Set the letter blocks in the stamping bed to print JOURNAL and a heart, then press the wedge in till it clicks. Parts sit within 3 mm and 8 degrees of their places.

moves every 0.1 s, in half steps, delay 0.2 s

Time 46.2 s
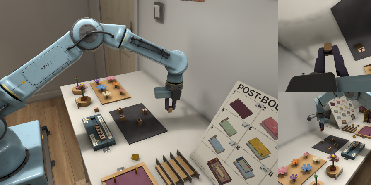C530 R526622425498600500401498488017e454542414

R380500479499486506500
R378502479499484508500
R376502479497484508500
R378502479497484506500
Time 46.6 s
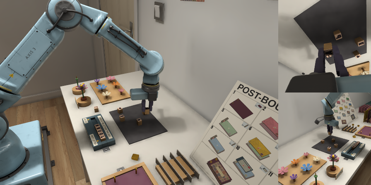C530 R501621420495600499403495478017e439525413

R378502479497484506500
R378502479497484506500
R384504478497486506500
R394506479499488506500
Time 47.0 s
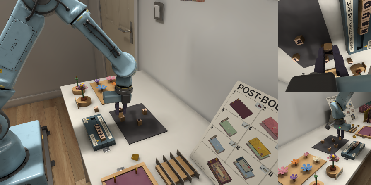C530 R474622416490599496406490466017e424512410

R420512485498490504500
R451516492498492504500
R478514498
R492506499
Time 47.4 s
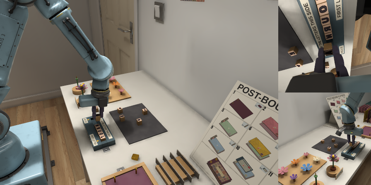C530 R454623412488599494410486458017e414505406

hold
hold
R502508500
R504516500
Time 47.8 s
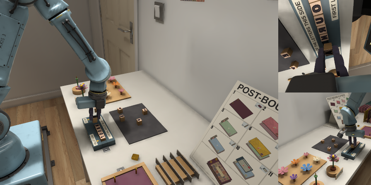C530 R452625412487599494411485458017e414506406

R504518502498500498500
R502516502
R502514500500500500500
R504510500502500500500
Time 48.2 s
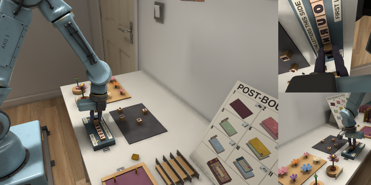C530 R453628412488599493411486458017e416507408

R504506500504500496500
R500506498505500490500
R500508498507500485500
R500508498507500483500
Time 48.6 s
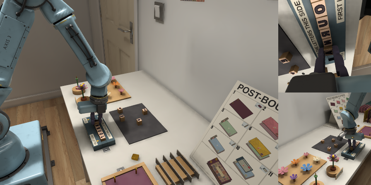C530 R453630412490599495410488457017e417508408

R502506498505500488500
R502504498
hold
hold
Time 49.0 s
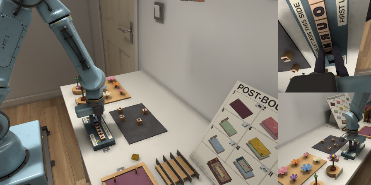C530 R453631411500600499410499457017e417507406

R500500500500500498515
R502500500
hold
hold
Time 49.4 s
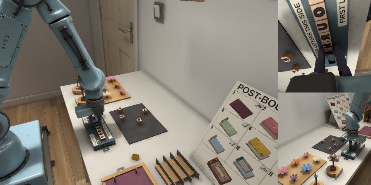C530 R453631411500600499410500457026e417507405

hold
R500500502
R502496502
R502482500
R500468504
R494462523502504502500
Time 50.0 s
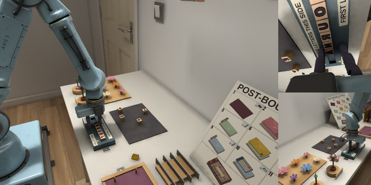C530 R453631411500600499410500457032e416507406

R490462549502506502500
R485474582500510500500
R482488608500512500500
R480502612500512500500
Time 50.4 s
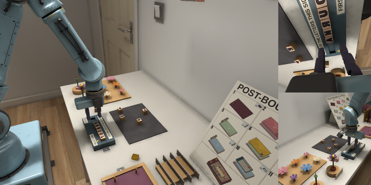C530 R453623416500600500409499459032e409503405

R481510600502512500500
R486518572502508500500
R493522539
R497516514
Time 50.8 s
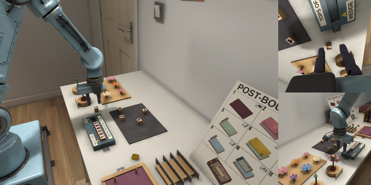C530 R448623439500600500405500468032e403507417

hold
hold
R502500500
R502502500500502500500
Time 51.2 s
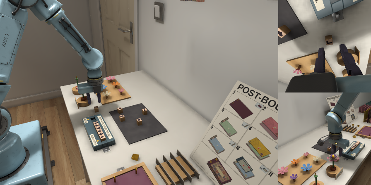C530 R447626445500600500405500469032e403510421

R500510498
R500518498
R500528498500502500500
R498532498
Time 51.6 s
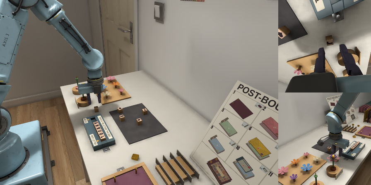C530 R447627444500600500405500470032e403510421

R496530498
R498520498
R498510498
R500504500
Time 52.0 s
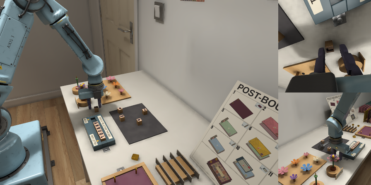C530 R447633444500600500404500471032e406513424

hold
hold
R500500500500500500481
hold
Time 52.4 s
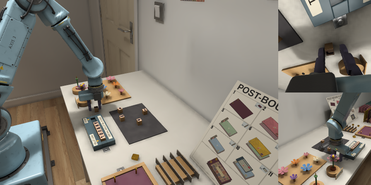C530 R447635444500600500404500471032e407514425

hold
hold
hold
hold
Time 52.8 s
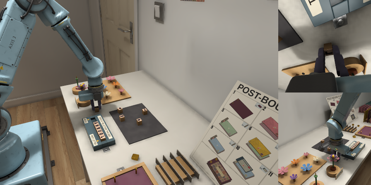C530 R447635444500600500404500471017e407514425

R500496500500500500494
R500482500
R500466500500498498500
R497450494500484498500
R499442488500464498500
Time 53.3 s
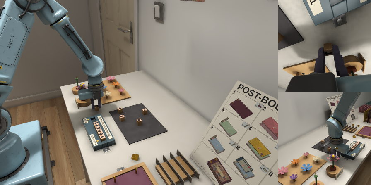C530 R447632444500600500404500470017e406513424

R500458480502440498500
R502480476502420498500
R503494472502412496500
R501498472502410496500
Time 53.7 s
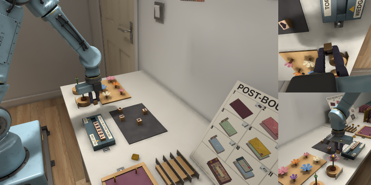C530 R447623441501600501416502446017e403506415

R500500474502410498500
R500500474502410500500
R499500472502412500500
R499500472502410500500
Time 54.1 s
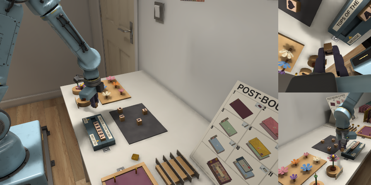C530 R447622435501600504477504403017e408503405

R499500472504410500500
R499500472504412500500
R497500472502410502500
R499500472500410502500
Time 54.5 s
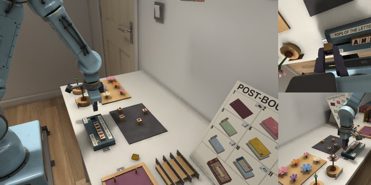C530 R447622429497600507543507410017e414502396

R499502472500412502500
R499500472500410504500
R499500470500408504500
R499500470500412504500
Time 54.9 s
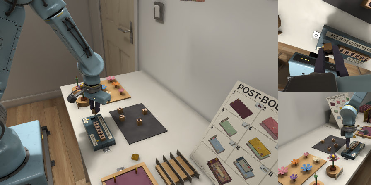C530 R447622423492600505586509449017e418502389

R499502470498416504500
R500506474498424502500
R500510482500444502500
R501512490500466502500
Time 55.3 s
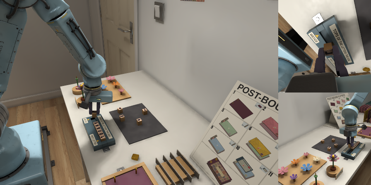C530 R447622416488599497597513521017e422503384

R499508494498486500500
R498502498500496500500
R500500500
hold
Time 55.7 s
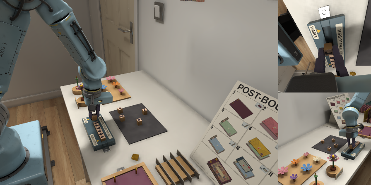C530 R446624414488599494590514542017e425504383

hold
hold
R498502502
R497504506498500500500
R498508504
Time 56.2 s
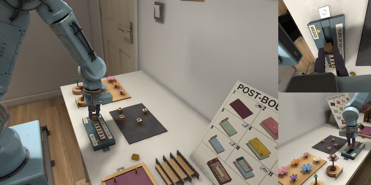C530 R447624414488599494590514542017e425504383

R500512502
R500516500
R500518500
R502514500
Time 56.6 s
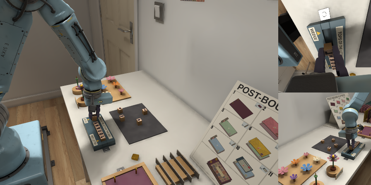C530 R446626415488599494590514542017e426505384

R504508500
R504508500504500496500
R502510498505500490500
R500512498507500485500
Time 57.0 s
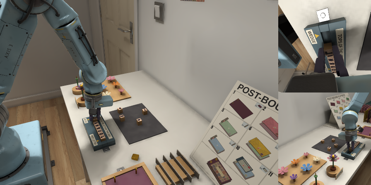C530 R446628415487599494590514542017e428506386

R500510498507498485500
R500506498505500490500
R500504498503500494500
hold
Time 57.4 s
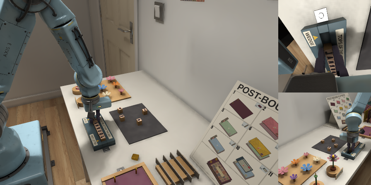C530 R446631414497600498590504543017e426505387

hold
hold
R500500500500500500515
hold
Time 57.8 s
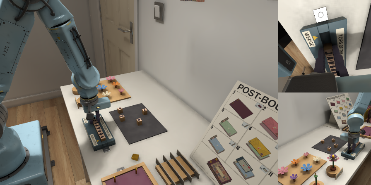C530 R446631414500600500590500543017e425505388

hold
hold
R498500500
R498500498
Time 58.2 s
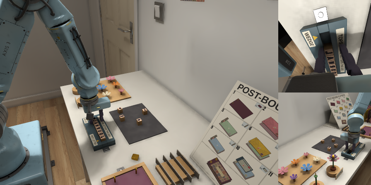C530 R446631414500600500590500543032e425505388

R498490498
R498474500
R507462509500498500500
R524458522500494500500
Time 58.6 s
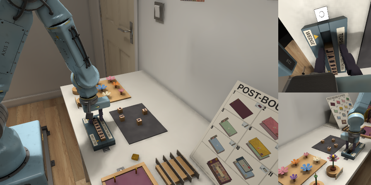C530 R446630414500600500590500543032e425504387

R546466544500490500500
R570480568500484500500
R582496581498480500500
R579508577498480500500
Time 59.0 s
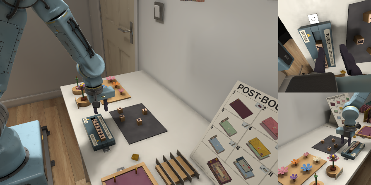C530 R453622421500600500588500548032e422503384

R564514563500486500500
R539520537502492500500
R518518516502496498500
R505510506
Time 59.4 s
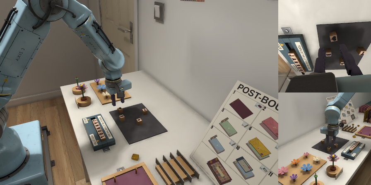C530 R469624436499600499581501559032e434511391

hold
R500500500500500500500
hold
hold
R498516502
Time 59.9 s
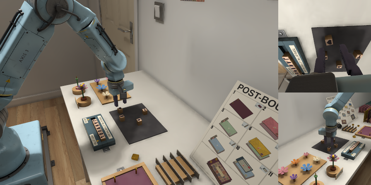C530 R470626437500600500580500560032e437514393

R499532506
R501538506
R502532504
R500518502500502500500
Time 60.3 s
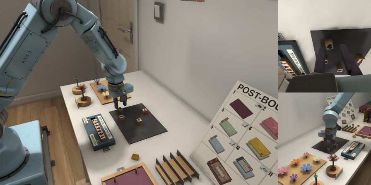C530 R470630438500600500580500560032e439515395

R500506502
hold
hold
R500500500500500500481
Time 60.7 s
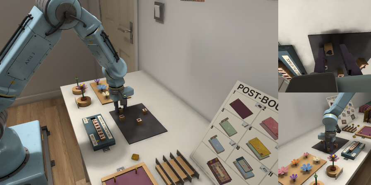C530 R470634439500600500581500559032e441518397

hold
hold
hold
hold
hold
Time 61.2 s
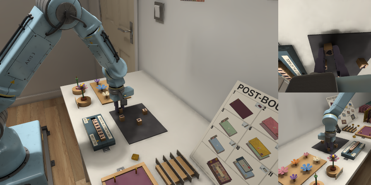C530 R470634439500600500581500559017e441518397

R500492500500500500494
R500476498
R491460493500502502500
R474446482498504504500
R450452462497510506500
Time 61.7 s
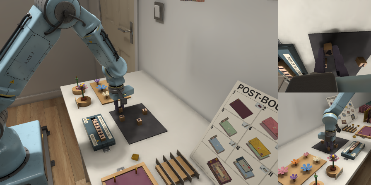C530 R470632438500600500581500559017e440517396

R425472443493516511500
R414490435493518513500
R416500437493518513500
R431508448495514510500
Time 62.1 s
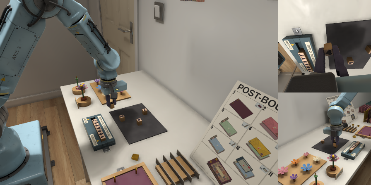C530 R462623433497600498584504554017e431508389

R457512466497508506500
R478512484498504504500
R491506495498502502500
hold
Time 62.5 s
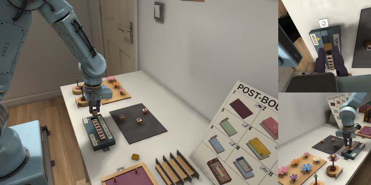C530 R445623420488599495589513544017e425504385

hold
hold
R502508500
R502518498
R500520498
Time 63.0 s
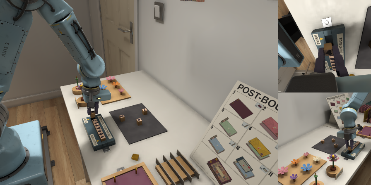C530 R444624419487599494589514543017e425504385

R500516500
R502512502
R504510502
R504510500504500496500
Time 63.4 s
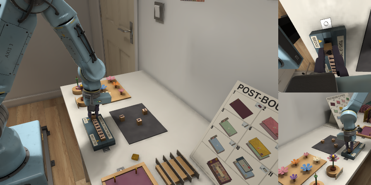C530 R444627419487599494589514543017e428506387

R502510498505500490500
R500510498507500485500
R500510498509500483500
R502508498507500487500
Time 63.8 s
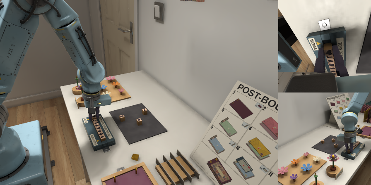C530 R445630418490599496590511543017e428506388

R502504498503500494500
hold
hold
hold
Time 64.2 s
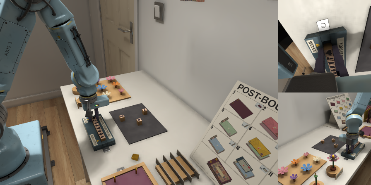C530 R445631418499600500590501543017e425505390

R500500500500500500515
hold
hold
hold
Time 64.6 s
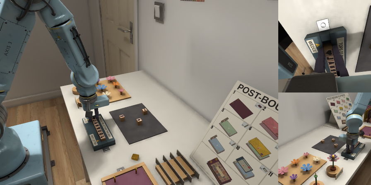C530 R445631418499600501590500543020e425505390

R500500500
R498500498
R498490498
R498476500
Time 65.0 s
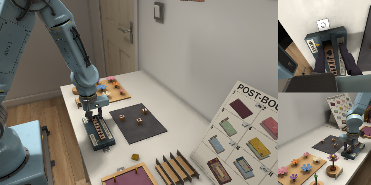C530 R444631418499600501590500543032e425505390

R504466496500506500500
R511460489500518500500
R526464476500536500500
R543478462500558500500
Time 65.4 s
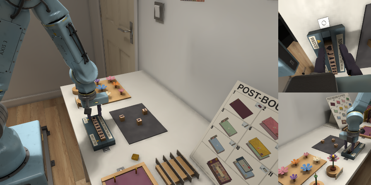C530 R445627417500600501591500541032e422503387

R556492451500574500500
R559498446500582500500
R561500446500586500500
R563500446500586500500
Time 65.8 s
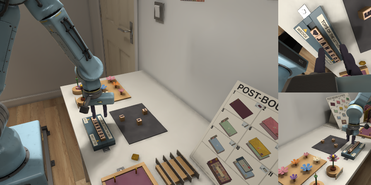C530 R453622410500600501600500502032e419501382

R563500444500584500500
R561500444500584500500
R561500446500584500500
R561500446500584500500
